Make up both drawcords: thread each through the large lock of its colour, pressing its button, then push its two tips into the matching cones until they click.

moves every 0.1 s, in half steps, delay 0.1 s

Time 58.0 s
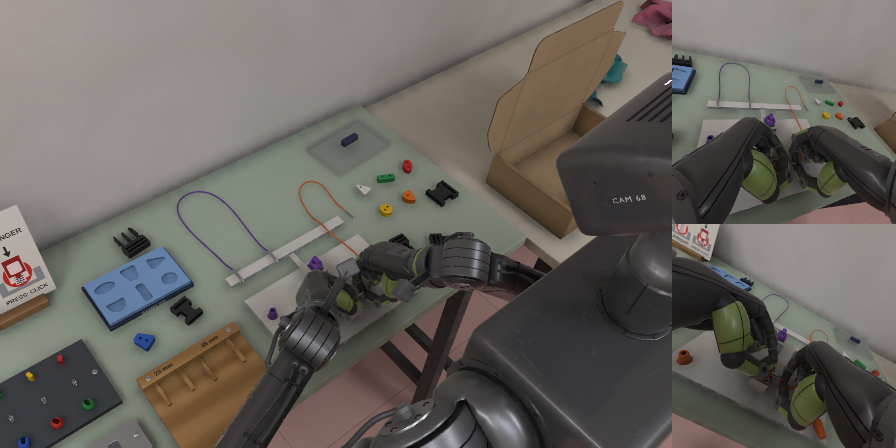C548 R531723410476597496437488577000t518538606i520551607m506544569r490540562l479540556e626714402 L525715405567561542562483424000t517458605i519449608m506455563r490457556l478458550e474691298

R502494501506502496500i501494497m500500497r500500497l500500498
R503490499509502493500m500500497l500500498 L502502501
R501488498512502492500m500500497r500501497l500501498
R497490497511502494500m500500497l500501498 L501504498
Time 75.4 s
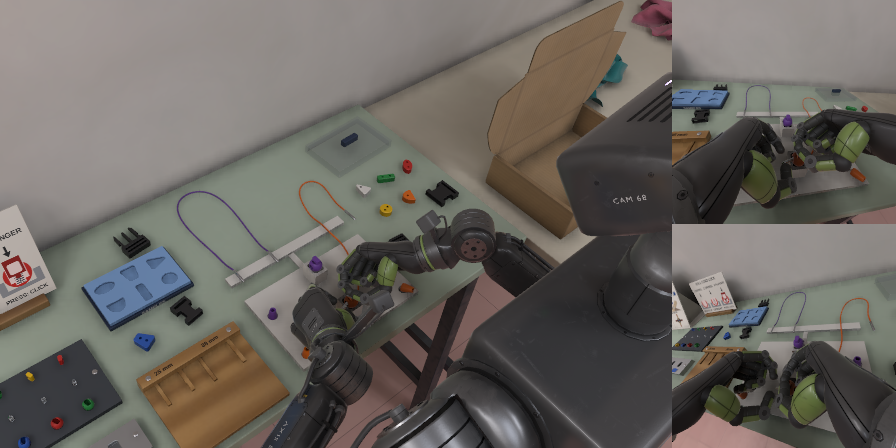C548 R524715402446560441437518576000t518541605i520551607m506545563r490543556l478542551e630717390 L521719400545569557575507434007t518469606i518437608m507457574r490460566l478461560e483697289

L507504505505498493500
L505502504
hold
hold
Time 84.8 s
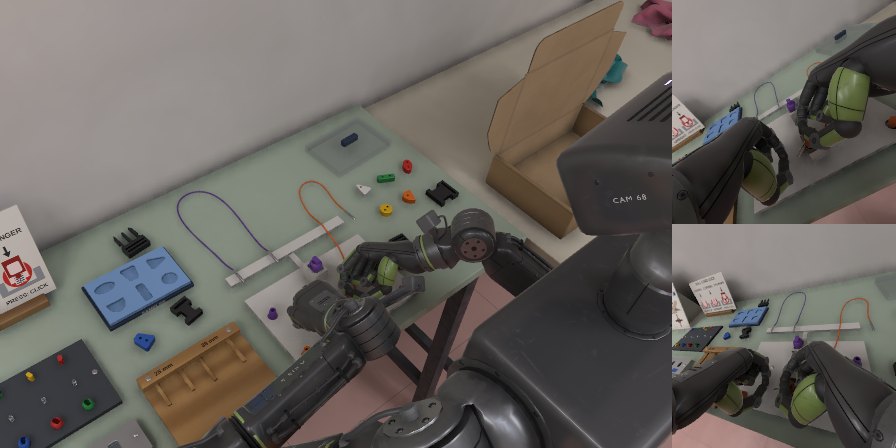C548 R524715402446560441437518576000t518541605i520551607m506545563r490543556l478542551e630717390 L514723395504599517563511423000t518461606i519450608m507455562r490457556l478458550e475691314

Li500501499m500501504r500502504l501501503
Lm500500503l501501503
Lm500500503
Lr500500501
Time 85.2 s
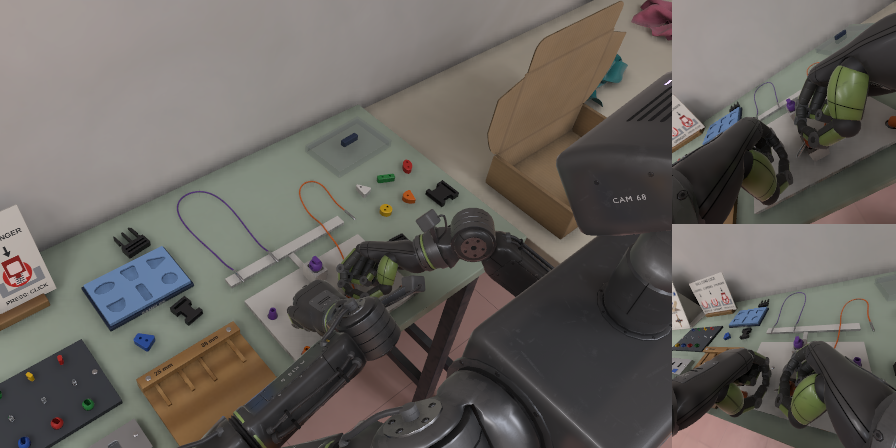C548 R524715402446560441437518576000t518541605i520551607m506545563r490543556l478542551e630717391 L514723395504599517563511423000t517460606i519449608m507456567r490459559l479460554e475691314

L502496501503498497500t500500499i500500499r500500502l500500501
L504494502507496490500t500504500i499494500m499501503l500500502
L507492503511494485500t500508501i499490500m499502504r500499503l500500503
L510492502513494484500t500508501i498490500m500501504r500499503l500500503
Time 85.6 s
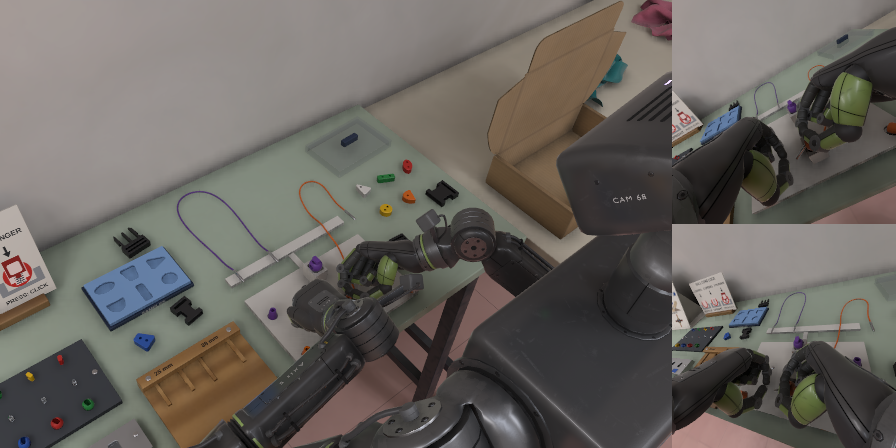C548 R524715402446560441437518576000t518541605i520551607m506545563r490543556l478542551e630717391 L514722396508598520565510425000t517463606i519445608m506457569r490459561l478460556e475692313

L510492502514492482500t500505500i499494500r500500502
L509492504515492480500m500499502r500500502
L511494505517494481500i500499500r500501501l500501501
L510498507519496482500m500499502r500501501
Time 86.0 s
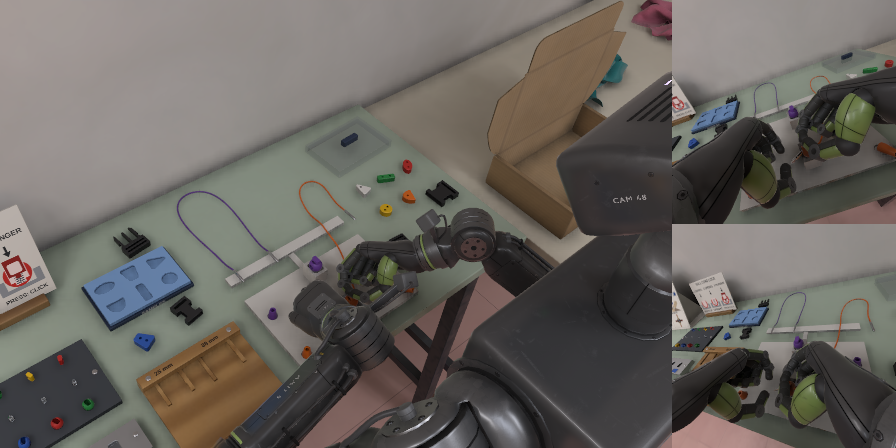C548 R524715402446560441437518576000t518541605i520551607m506545563r490543556l478542551e630717391 L517720397520593532571509430007t517469606i518437608m506457573r490458564l478460558e476693308

L510502507516496483500r500501501
L508506506512496488500l501500501e503504482
L507508505508498492500r500501501
L505506504503500497500
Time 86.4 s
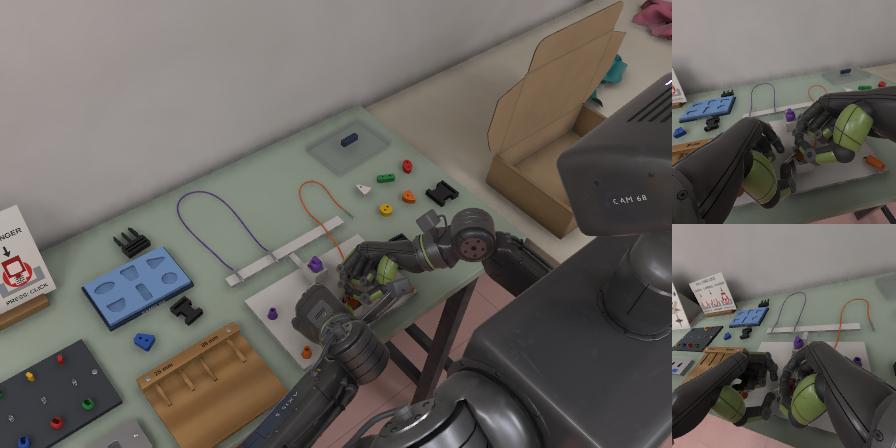C548 R524715402446560441437518576000t518541605i520551607m506545563r490543556l478542551e630717391 L520721399529586542573508433008t517469606i518437608m507456574r490459566l479461559e478695302

L503504503
hold
hold
R503502499 Lt500498500i500502500
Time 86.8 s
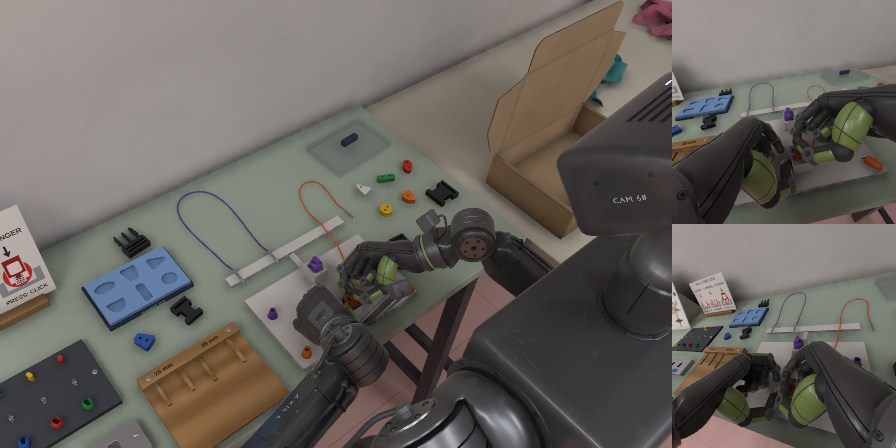C548 R524715402446560441437518576000t518541605i520551607m506545563r490543556l478542551e630717391 L520722399529585543573509433008t517469606i518437608m507456574r490460566l479461560e478695302

R502504501 L500496500t500495500i500504500
R502504501 Li500504500
Li500505500
Li500505500
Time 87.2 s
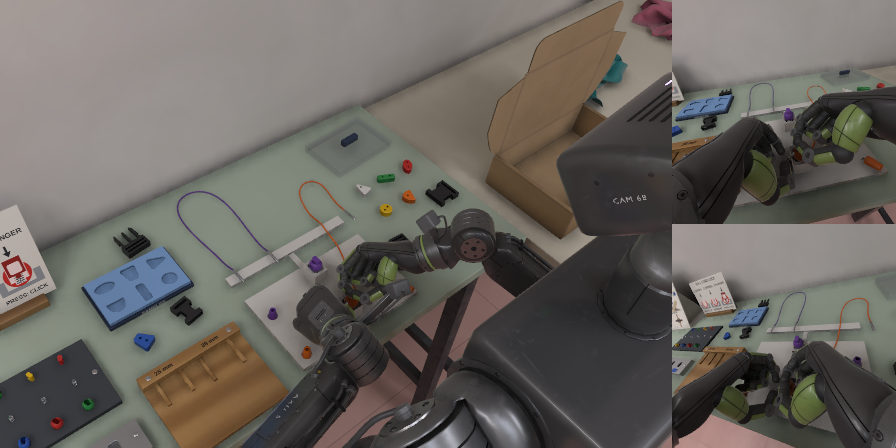C548 R524715402446560441437518576000t518541605i520551607m506545563r490543556l478542551e630717390 L520722399530585543573508433001t517465606i518440608m507456574r490460566l479461560e478695302

Lt500499500i500505500
Lt500504500i500505500
Lt500502500i500501500
Lt501498499i501502498m500500499r500500499l500500499
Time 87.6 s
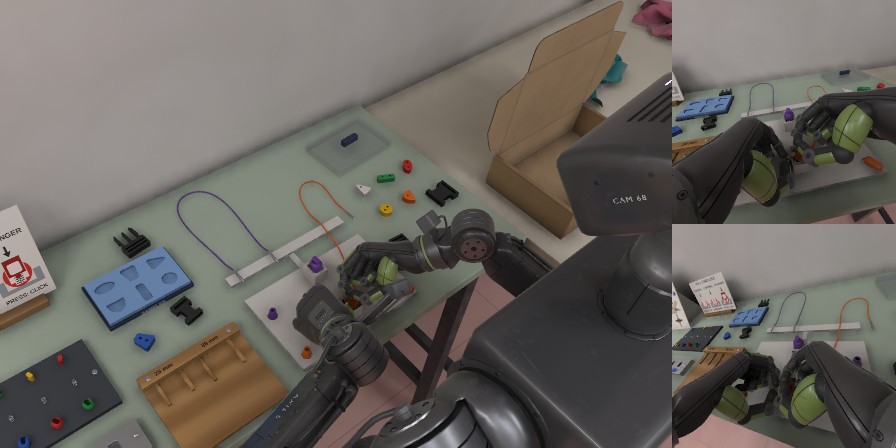C548 R524715402446560441437518576000t518541605i520551607m506545563r490543556l478542551e630717390 L520722399529585543573509433000t517466606i519446608m507456574r490460566l479461560e478695302

Lt500496500i500502499m499500500r500499500l500501500
Lt500496500r500500501
Lt500496501r500500501
Lt500496500
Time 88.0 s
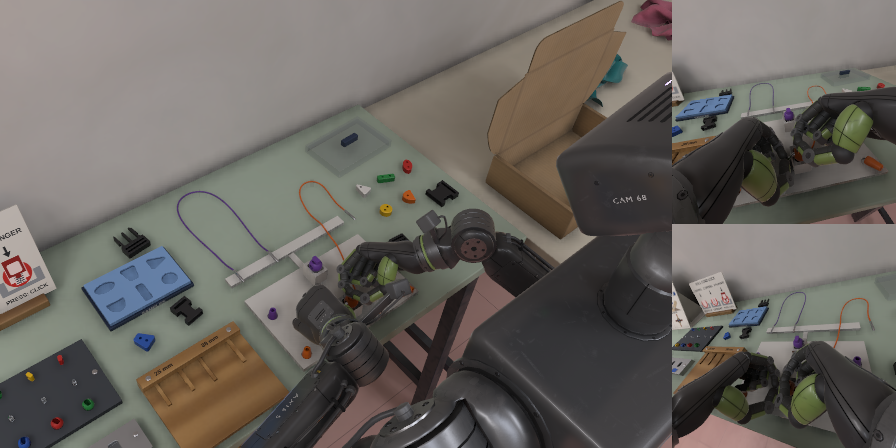C548 R524715402446560441437518576000t518541605i520551607m506545563r490543556l478542551e630717390 L520722399529585543573509433000t517461606i519447608m506457574r490460566l478461560e478695302

Lt500496500i500502500
Lt500499499i500502499r500500499l500499500
Lt501497497i501505497m500500498r500500497l501499498
Lt501495496i501507496m501500497l501500497
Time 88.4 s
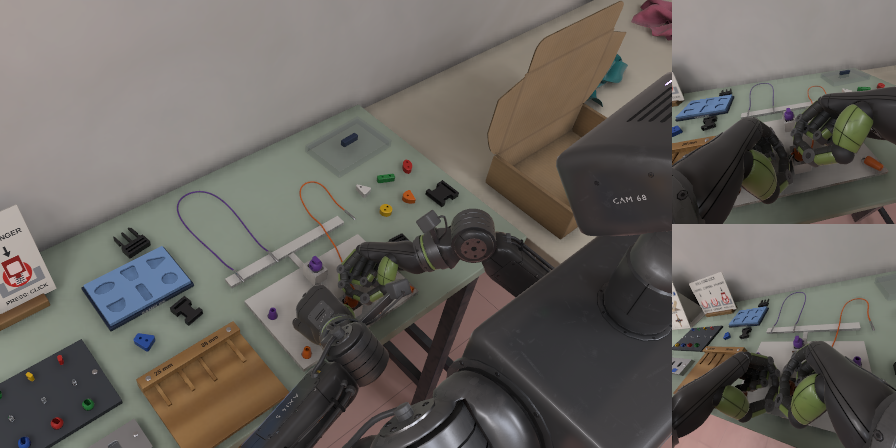C548 R524715402446560441437518576000t518541605i520551607m506545563r490543556l478542551e630717390 L520722399529585543573509433000t517460607i519448608m506457574r490460566l478461560e478695302

Lt501494497m501500497r500500497l501500497
Li501506497m500500497r500500497l501500497
Lt501493497m500500497r500500497
L501498498t501494497i501505497
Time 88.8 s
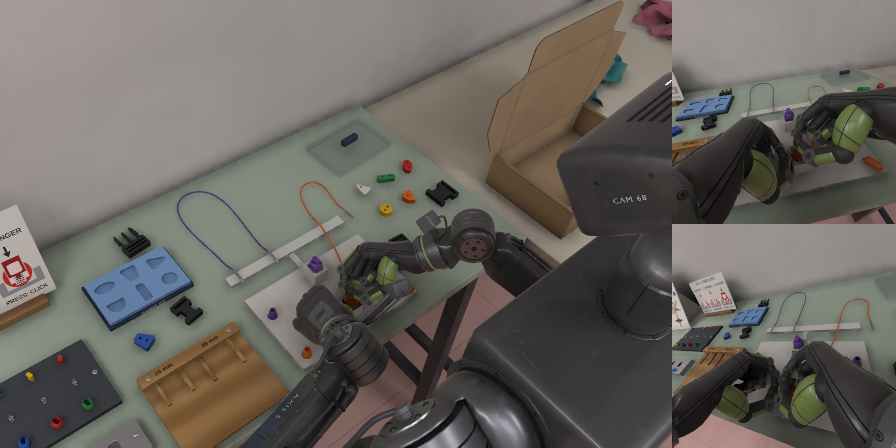C548 R524715402446560441437518576000t518541605i520551607m506545563r490543556l478542551e630717390 L520722399529585543573509433000t518460606i519449607m507457570r490460562l479461556e478695302

L499498497t500499498i500499498m500500501r500500501l500500501
L495498496498502504500t500506501i499492500r500499504
L493498495492508508500t500510501i498488501m500500502r500500504l500500502
L492500494486512511500m500500502r500500503l500500502
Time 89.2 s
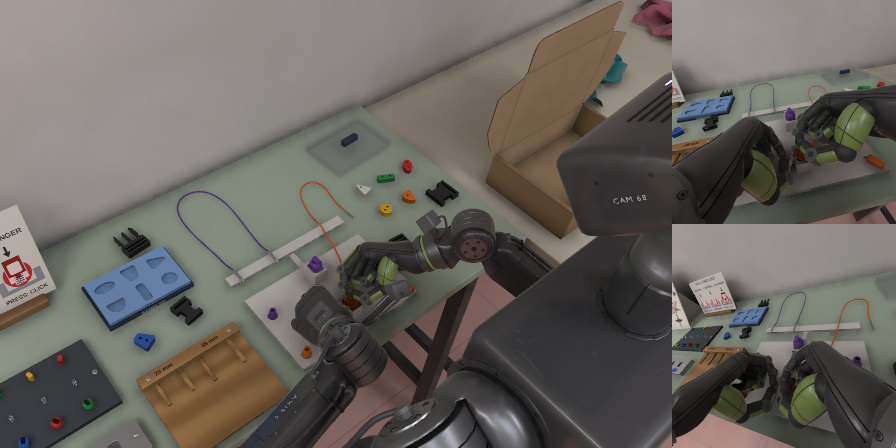C548 R524715402446560441437518576000t518541605i520551607m506545563r490543556l478542551e630717390 L519722399528587541572509431000t517462606i519444607m507457570r490460563l479461556e478695301

L491502496483514514500t500505500m500500502r500500502
L493502497485512513500i500499500m500500502l500500502
L497500497490510509500m500500502
L499500497493506506500m499500502
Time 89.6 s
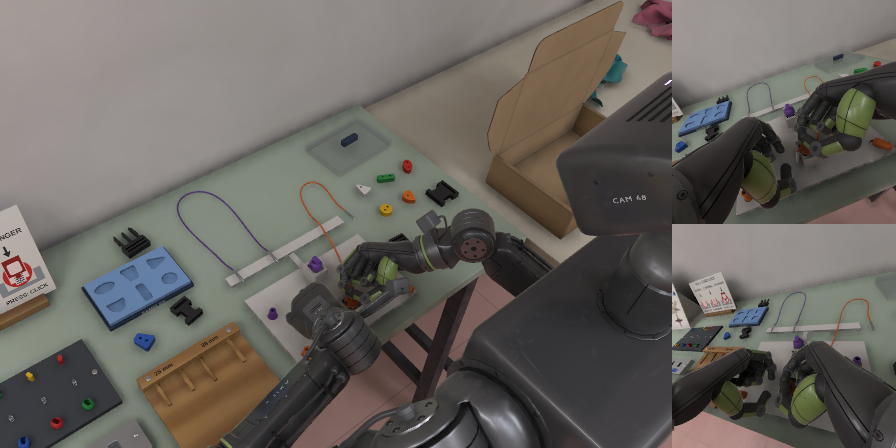C548 R524715402446560441437518576000t518541605i520551607m506545563r490543556l478542551e630717390 L517722397523593529565507424007t517469606i518437608m507457572r490460566l479461559e474691305

Ll500500501
hold
hold
L513510510504500495500
L523522517508500492500
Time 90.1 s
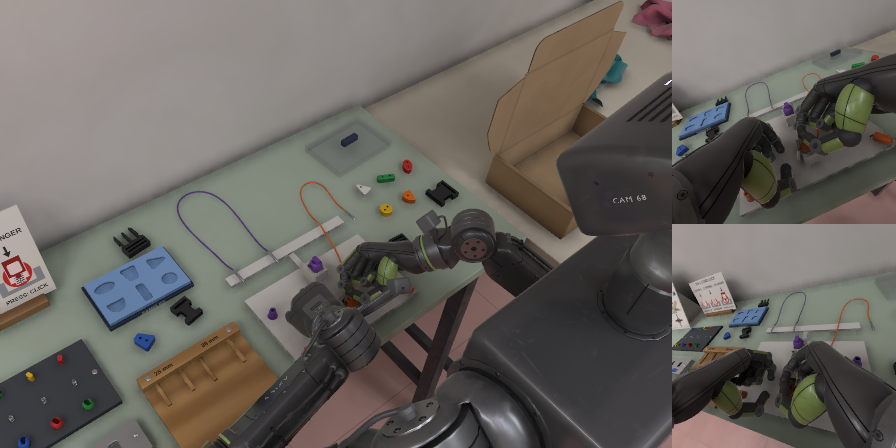C548 R524715402446560441437518576000t518541605i520551607m506545563r490543556l478542551e630717390 L517723397523594527563507423007t517469606i518437608m506457574r490460566l479461560e474692306

L519518512
L507506503501500498500
hold
hold
